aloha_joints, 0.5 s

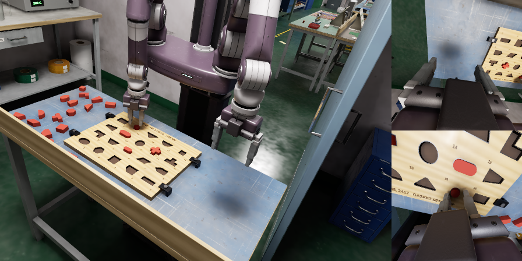R joints -29 13 77 95 1 -4 -2, 239 -88 53, -1 -1 -100, 51 -86 0, 33. L joints 32 28 9 113 0 30 -32, 371 381 235, 1 0 -100, 0 -100 0, 94. Torso joints 797. Base. Camera 953 564 682, -74 -39 -55, -54 83 15
[0.554, 0.485, 0.161, 1.971, 0.006, 0.517, -0.559, 1.00, -0.512, 0.228, 1.348, 1.651, 0.015, -0.078, -0.033, 0.35, 0.797, 0.000, 0.000, 0.000]

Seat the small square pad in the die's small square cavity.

[0.554, 0.484, 0.165, 1.967, 0.005, 0.517, -0.558, 1.00, 0.023, 0.192, 1.341, 1.707, 0.006, -0.089, -0.510, 0.38, 0.797, 0.000, 0.000, 0.000]
